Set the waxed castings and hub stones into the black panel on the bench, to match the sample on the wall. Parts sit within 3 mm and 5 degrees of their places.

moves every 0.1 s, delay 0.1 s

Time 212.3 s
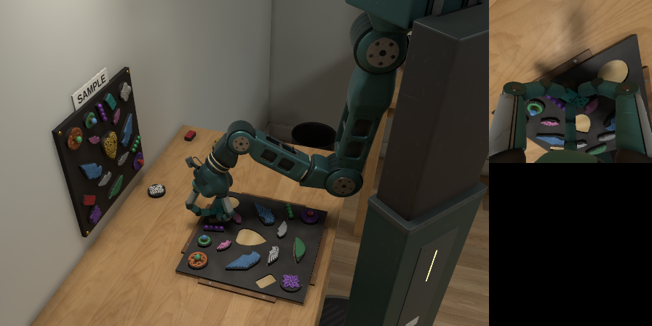C537 R484718483499600500597500522026t500481635i519511637m481511636e562684483

R500501500500501500500i491496494m509496494
R499503500500503502500i491496495m509496495
R499506500500504503500i491496495m509496495
R499507500500503502500i491496495m509496495
R500507500i490496494m509496494
R500506500i490496494m509496494
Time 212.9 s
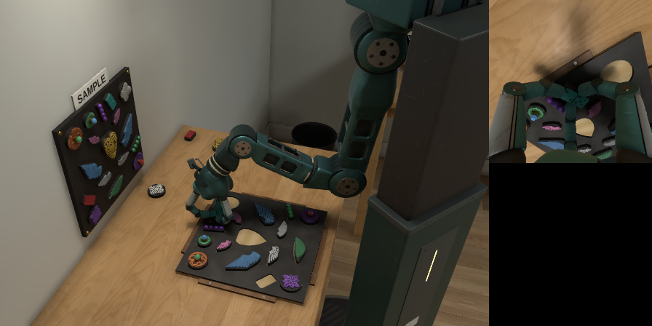C537 R483720483497600500598503518026t500481635i519511637m481511636e564684483

R500505500i490496494m509496494
Ri491497495m509497495
Ri490497494m510497494
Ri490497494m509497495
Ri490497494m509497495
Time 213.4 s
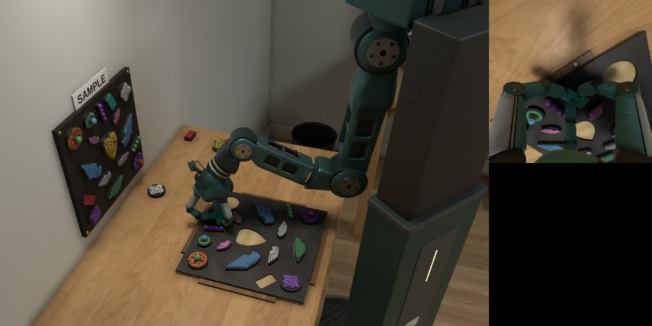C537 R483721483497600500598503518026t500481635i519511637m481511636e565684483

Ri493497496m507498496
R500501500t500501500i497499499m503499499
Rt500499500i501500500m499500500
Rt500498500i501501500m499501500
R500498500t500497500i502501500m498501500
R500492500t500497500i503502500m497502500
R499484502500501501500t500494500i505503500m494503500
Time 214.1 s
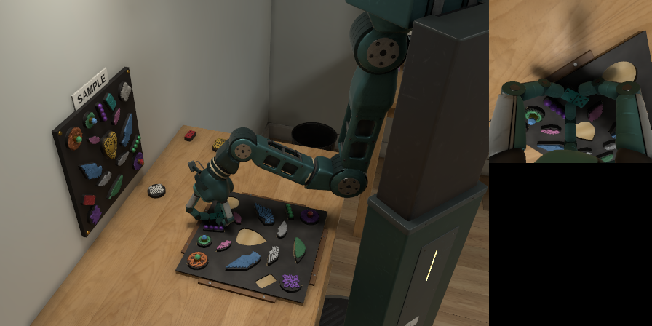C537 R483721483497600500598503518028t500479635i520512637m480512636e565684483

R500476509500502501500t500489503i509505502m491505504
R501472519500503500500t500487509i512507509m488507510
R501479537500506499500t500489510
R501489554500508499500
R502497563500510499500m499500501
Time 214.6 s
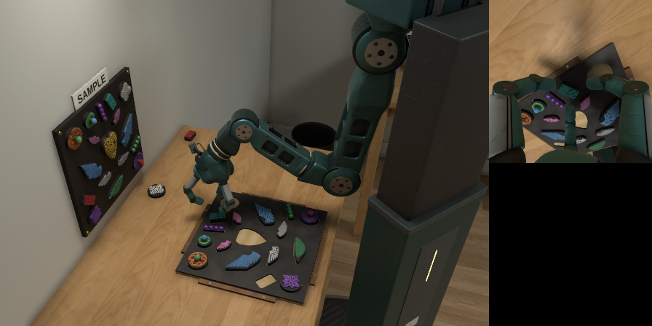C537 R483711491496600500599504513059t500464643i533519644m467519645e561684484

R502499565500510499500t500499501
R502500564500510499500
R502500564500510499500
R502500563501510499500t500499500
R502500564501510499500
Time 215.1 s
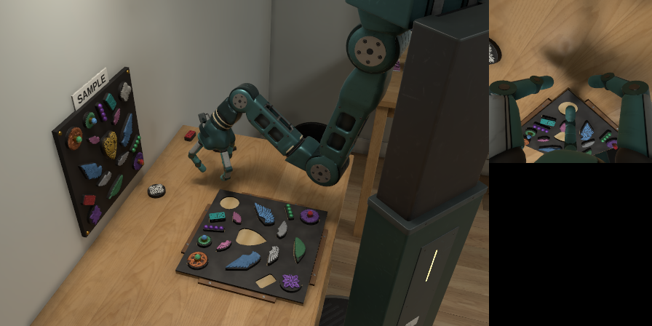C537 R484710524498600499600502496062t500462646i534520646m466520646e553682493

R502500564501510499500
R502500563501510499500
R501501558501509499500
R501504551501508499500
R501510538501506500500
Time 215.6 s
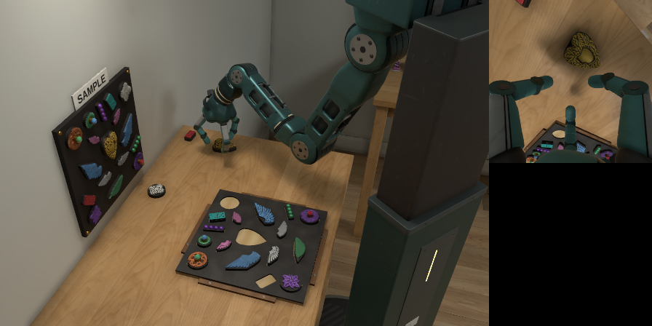C537 R484710556500600500598500479063t500461646i534520646m466520646e545677508

R501515524501504500500
R501514511
R500510504
hold
R500502499
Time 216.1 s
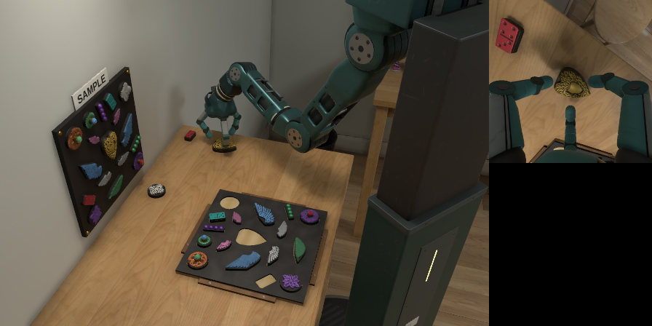C537 R485716568500600500596500473063t500461646i534520646m466520646e543674514

hold
hold
hold
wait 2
R500508499501500503500
R500515499501500506500
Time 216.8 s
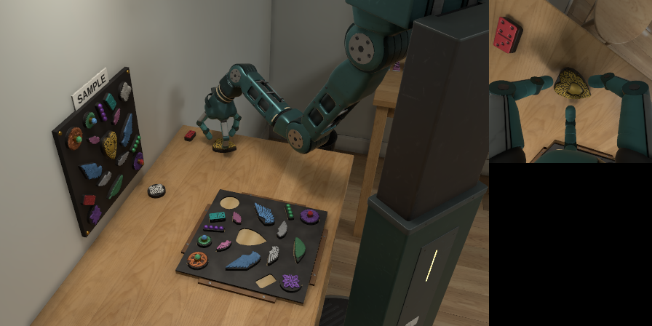C537 R485716568500600501596500473063t500461646i534520646m466520646e544674514

R500516499
R500511500
hold
R500503499
hold
